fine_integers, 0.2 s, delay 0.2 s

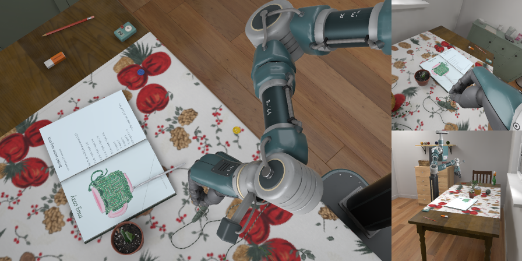R 451 -270 991, 28 6 -96, 20 -98 -1, 0, tips 16 43 125, 24 50 125, 7 47 124, -11 43 56, -22 42 51. Camera 521 -145 1669, -19 -33 -92, -81 58 -4
45148,-26984,99133,-30580,-3109,-4512,0,1607,4281,12455,2363,4954,12542,706,4658,12441,-1056,4334,5557,-2225,4202,5055

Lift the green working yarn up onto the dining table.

41613,-25951,96751,-31145,-774,-3352,0,1677,5722,11858,2120,4163,12223,571,4091,12124,-1077,4363,5542,-2158,4131,5109
